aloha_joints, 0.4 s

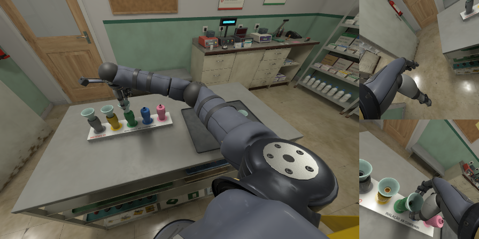R joints 80 26 -70 76 42 -90 68, 694 -177 188, 0 1 -100, 90 -43 0, 52, tips 15 3 124, 24 71 125, 6 70 126, -10 41 59, -22 41 54. L joints -29 68 73 118 85 -98 7, 349 506 295, 0 0 -100, -100 0 0, 96, tips 15 12 123, 21 -106 124, 4 -106 125, -13 -107 122, -28 -104 102. Torso joints 725. Base. Head -41 45. Camera 112 -53 579, 54 -46 -70, -65 -76 0
[-0.513, 1.195, 1.268, 2.055, 1.478, -1.712, 0.124, 1.00, 0.015, 0.012, 0.123, 0.021, -0.106, 0.124, 0.004, -0.106, 0.125, -0.013, -0.107, 0.122, -0.028, -0.104, 0.102, 1.393, 0.458, -1.213, 1.328, 0.735, -1.570, 1.195, 0.55, 0.015, 0.003, 0.124, 0.024, 0.071, 0.125, 0.006, 0.070, 0.126, -0.010, 0.041, 0.059, -0.022, 0.041, 0.054, 0.725, 0.000, 0.000, 0.000, -0.708, 0.781]

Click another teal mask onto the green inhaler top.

[-0.513, 1.195, 1.268, 2.056, 1.478, -1.713, 0.125, 1.00, 0.015, 0.012, 0.123, 0.021, -0.106, 0.124, 0.004, -0.106, 0.125, -0.013, -0.107, 0.122, -0.028, -0.104, 0.102, 1.393, 0.452, -1.212, 1.298, 0.733, -1.552, 1.177, 0.39, 0.015, 0.008, 0.125, 0.024, 0.068, 0.125, 0.006, 0.067, 0.124, -0.010, 0.041, 0.059, -0.021, 0.040, 0.055, 0.725, 0.000, 0.000, 0.000, -0.708, 0.781]
